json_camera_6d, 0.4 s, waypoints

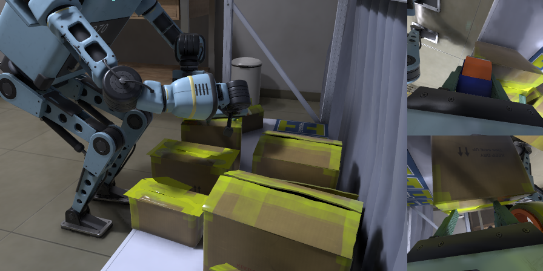R 60 -56 1135, -16 26 95, -98 7 -18, 80. L -53 -112 1219, -2 98 22, 99 4 -11, 58. Base. Camera 899, 0 -92 -40
{"right": {"position": [0.060, -0.056, 1.135], "rotation": [0.118, 0.963, -0.242, -0.980, 0.074, -0.182], "gripper": 0.080}, "left": {"position": [-0.053, -0.112, 1.219], "rotation": [0.120, -0.216, 0.969, 0.993, 0.044, -0.113], "gripper": 0.058}, "base": [0.000, 0.000, 0.000]}

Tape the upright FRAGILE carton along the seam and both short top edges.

{"right": {"position": [0.058, -0.050, 1.136], "rotation": [0.117, 0.960, -0.254, -0.981, 0.072, -0.183], "gripper": 0.080}, "left": {"position": [-0.059, -0.087, 1.181], "rotation": [0.118, -0.221, 0.968, 0.993, 0.048, -0.110], "gripper": 0.048}, "base": [0.000, 0.000, 0.000]}
